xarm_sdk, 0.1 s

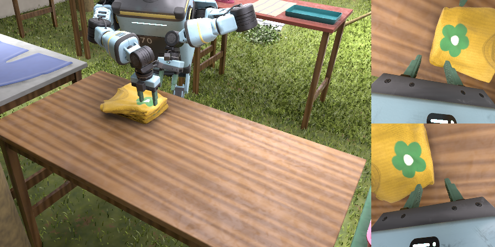R 542 99 119, -16 5 -99, 27 96 0, 56. L 397 140 120, 36 -9 -93, -27 -96 -1, 56. Base. Camera 1840 501 881, -83 -15 -54, -20 98 3
right.set_servo_cartesian([541.9, 99.1, 119.3, 179.8, -9.3, 164.3])
right.set_gripper_position(436)
left.set_servo_cartesian([397.5, 140.3, 120.5, -179.7, -21.8, -15.6])
left.set_gripper_position(436)
base.move(0.0, 0.0, 0.0)

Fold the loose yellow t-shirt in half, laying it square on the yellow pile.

right.set_servo_cartesian([542.4, 97.2, 127.9, 179.9, -9.3, 164.3])
left.set_servo_cartesian([397.9, 138.1, 130.0, -179.6, -21.7, -15.6])
base.move(0.0, 0.2, 0.0)
